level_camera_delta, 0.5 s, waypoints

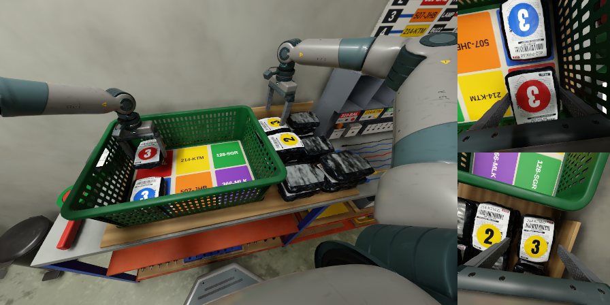R 219 400 634, 0 100 0, -30 0 95, 128. L -348 498 456, 0 100 0, -98 0 -20, 116. Base. Head -18 46. Camera 594, 0 72 69, 100 0 0

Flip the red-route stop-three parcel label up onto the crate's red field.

R510540510 L500550502500500500490 B500500500 E501500
